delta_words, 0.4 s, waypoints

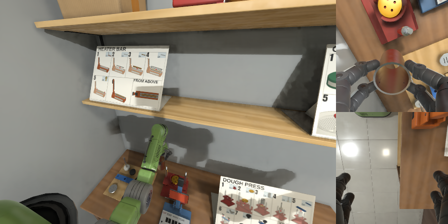R 610 641 -99, 0 100 0, 29 0 96, 126, tips 18 -74 147, 18 74 147, -18 74 147, -18 -74 147. L -48 661 505, 0 100 0, -68 0 -74, 38, tips 19 27 146, 18 -27 146, -18 -27 146, -18 27 146. Base. Camera 874, 0 49 87, 100 0 0

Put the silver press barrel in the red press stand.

R right 0 tipaway 0i500500500m500500500 L right 73 up 22 near 11 cw 3 close 15t499484495i500523493m500522493r500478493
